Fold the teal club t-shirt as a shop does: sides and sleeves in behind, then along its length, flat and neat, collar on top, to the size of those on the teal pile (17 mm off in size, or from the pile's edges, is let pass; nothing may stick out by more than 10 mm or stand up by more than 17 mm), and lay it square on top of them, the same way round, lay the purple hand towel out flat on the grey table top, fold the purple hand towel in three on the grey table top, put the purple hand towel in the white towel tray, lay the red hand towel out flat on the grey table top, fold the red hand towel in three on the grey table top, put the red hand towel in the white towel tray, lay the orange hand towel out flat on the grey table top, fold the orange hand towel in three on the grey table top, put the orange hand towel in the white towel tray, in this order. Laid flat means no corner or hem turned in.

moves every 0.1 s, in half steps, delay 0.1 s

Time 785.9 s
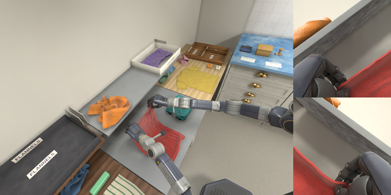C544 R491683420435573522431432523001t516540623i521556625m504555625r488549620l472553609e620674399 L463684377455573551548568445000t516460623i521445625m504446624r488450621l473448610e534678268

R512500492 L512500492e504508494 B506500500
R514498490 L514498490e504508492 B508500500
R516498488 L516498488e506508492 B508500500
R516498488 L516498488e506510492 B509500500
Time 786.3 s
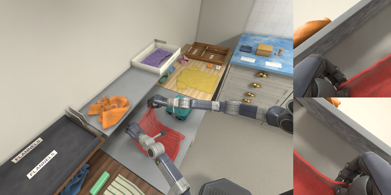C544 R491684420435573522431432523001t516540623i521556625m504555625r488549620l472553609e620677401 L462684377455573551548568445000t516460623i521445625m504446624r488450621l473448610e533680267

R518498488 L518498486e508512490 B510500500
R520500486 L520500486e508512490 B511500500
R520500486e514506502 L520498486e508512488 B512500500
R522498484 L524498484e510514488 B513499500
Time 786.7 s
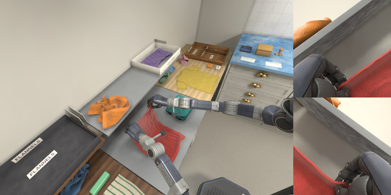C544 R491684420435573522431432523001t516540623i521556625m504555625r488549620l472553609e620679403 L462684377455573551548568445000t516460623i521445625m504446624r488450621l473448610e531684267

R524498482 L524498484e512514488 B514499500
R526498484 L524500484e512514486 B514500500
R526500484 L526498482e512514486 B514500499
R526498480 L526500480e514514486 B515500499
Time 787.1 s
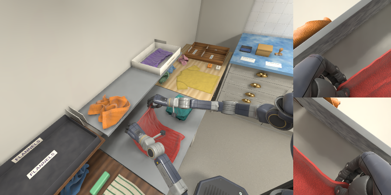C544 R491684421435573522431432523001t516540623i521556625m504555625r488549620l472553609e619683406 L463684377455573551548568445000t516460623i521445625m504446624r488450621l473448610e529688268

R526498478 L528498480e514514486 B516500500
R526500480 L528500480e514516486 B516500500
R528500480 L528500480e516514486 B516500500
R530498480 L530498482e516514488 B517500500
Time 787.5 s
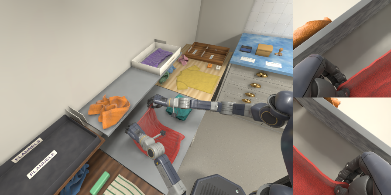C544 R491684420435573522431432523001t516540623i521556625m504555625r488549620l472553609e618686408 L463684377455573551548568445000t516460623i521445625m504446624r488450621l473448610e527691268

R530498480 L530496480e518514488 B517500500
R528500480 L528498480e518514488 B517499500
R528498480 L528500480e518514486 B516499500
R528498480 L530500480e518514488 B516500500
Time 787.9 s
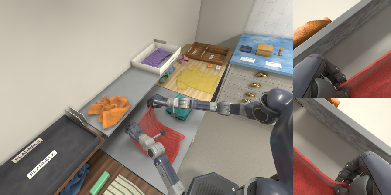C544 R491684420435573522431432523001t516540623i521556625m504555625r488549620l472553609e617690410 L462684377455573551548568445000t516460623i521445625m504446624r488450621l473448610e526695269

R528498480 L530498480e520514488 B517500500
R528498480 L528498478e520512490 B517500500
R526500482 L524500480e520512490 B516500500
R526500482 L526500482e520512490 B515500500
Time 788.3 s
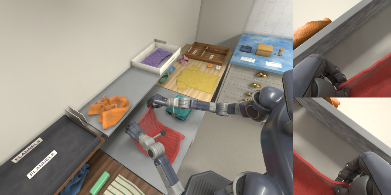C544 R491684421435573522431432523001t516540623i521556625m504555625r488549620l472553609e615693411 L462684377455573551548568445000t516460623i521445625m504446624r488450621l473448610e525698270

R526498480 L528498482e520510490 B515500500
R526498482 L526496482e520510492 B514500499
R524498484 L524498482e520510494 B514500499
R522500484 L522500484500498498500e518510494 B513500500
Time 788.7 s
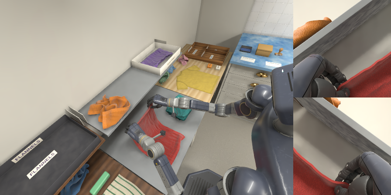C544 R491684421435573522431432523001t516540623i521556625m504555625r488549620l472553609e614696411 L462684377455573551548568445000t516460623i521445625m504446624r488450621l473448610e525701272

R522500484 L520500486e518508494 B512500500
R520500486 L520500486500500500500 B512499500
R520498488 L520498486 B511499500
R518498488 L518498488 B510500500
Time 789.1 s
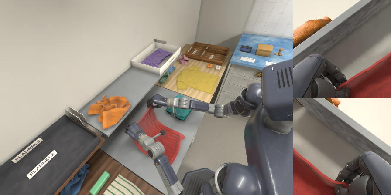C544 R491684421435573522431432523001t516540623i521556625m504555625r488549620l472553609e613698411 L462684377455573551549568445000t516460623i521445625m504446624r488450621l473448610e525703274

R516498488 L516498488 B509500500
R514498488 L514498488 B508500500
R512500490 L512500492 B506500500
R512498494 L512498494 B505500500
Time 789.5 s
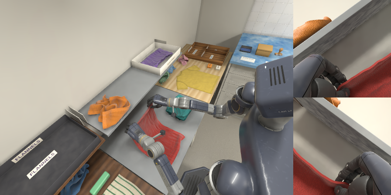C544 R491684421435573522431432523001t516540623i521556625m504555625r488549620l472553609e612700410 L462684377455573551549568445000t516460623i521445625m504446624r488450621l473448610e526704275

R510498494 L510498494 B505500500
R506498494 L508498494 B504500500
R504500496 L504500496
hold
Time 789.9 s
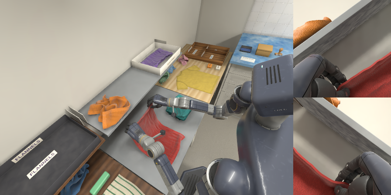C544 R491684421435573522431432523001t516540623i521556625m504555625r488549620l472553609e612700410 L462684377455573551549568445000t516460623i521445625m504446624r488450621l473448610e526705276

hold
hold
hold
hold
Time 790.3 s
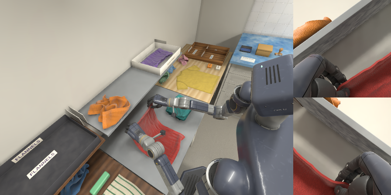C544 R491684420435573522431432523001t516540623i521556625m504555625r488549620l472553609e612700410 L462684377455573551549568445000t516460623i521445625m504446624r488450621l473448610e526705276

hold
L502498498
hold
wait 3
R500500500 L498500500
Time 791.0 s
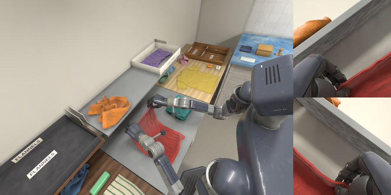C544 R491684421435573522431432523001t516540623i521556625m504555625r488549620l472553609e612700410 L462684377455573551549568445000t516460623i521445625m504446624r488450621l473448610e526705276

R486510510500500498500 L486510508498500498500
R472522520498500496500 L472520518496500498500
R466528524498500494500 L464528522496500498500
R466530522498500494500 L464530522496500496500
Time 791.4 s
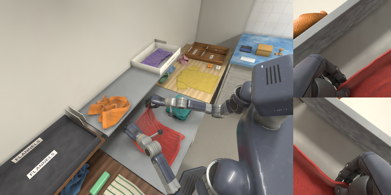C544 R486688424438575521429434524001t516540623i521556625m504555625r488549620l472553609e608698414 L457688380456575549550566444000t516460623i521445625m504446624r488450621l473448610e521703277

R470530520498500496500 L468530520496500496500
R472530520498500496500 L470530520496500498500
R472530522498500496500 L470530518496500498500
R470532520498500494500 L470532518496500496500
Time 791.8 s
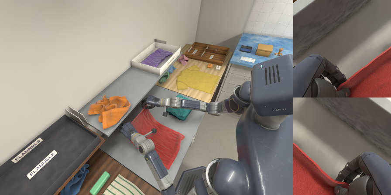C544 R479695429440578519426437525001t516539623i521556625m504555625r488549620l472553609e604696417 L449695385458578547551563441000t516460623i521445625m504446624r488450621l473448610e515700279

R470534520498500492500 L470534520494500494500
R470536520498500490500 L470536520492500494500
R472540520496500488500e468474524 L470538518492498492500
R472540518496502488500e466474522 L472540518492498492500
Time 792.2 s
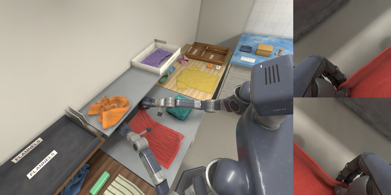C544 R472704434447583517421444526001t516539623i521556625m504555625r488549620l472553609e597691421 L442704390463583542555556438000t516460623i521445625m504446624r488450621l473448610e508697283

R472540518496500488500 L474540518492500492500t501490497
R474542516496500488500t501511496 L474540518490500492500
R476540516498500490500 L476540516490500492500e466472522
R478538514496500490500 L478538514490500492500i500509497m500502499r500501500l500501500
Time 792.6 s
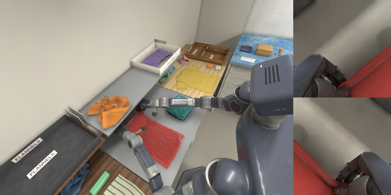C544 R465715438455588515416453528001t516539623i521556625m504555625r488549620l472553609e590686424 L436715394469588535559547434000t516460623i521445625m504446624r488450621l473448610e502692287

R480534512496500488500 L480536512490500492500
R482532512496500486500 L482534512490500492500
R484532512496500486500 L484532512490500490500
R484532512496500486500 L484530512490500490500t500489496i499509497m500503500
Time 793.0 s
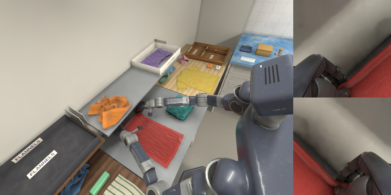C544 R461722440464592512412462529001t516539623i521556625m504554625r488549620l472553609e582681426 L432722396475592529562538431000t516460623i522445626m504446624r488451621l473449610e497686293

R484530510496500486500 L484530510488500492500
R486528508496500486500 L486528508488500492500
R488528508496500486500 L488528508490500490500i499510497r500501500l500501500
R490524506496500488500 L490526506490500490500m500502499
